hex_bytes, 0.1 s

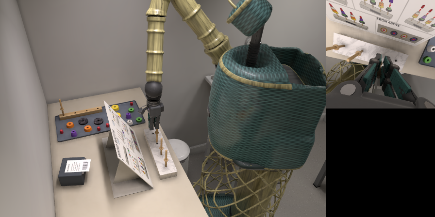R -36 1008 1151, 0 100 0, -28 0 96, 9. Base. Camera 2058, 1 61 79, 100 -1 0

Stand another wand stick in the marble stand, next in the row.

7FB7FD82C800800800FFF800800800
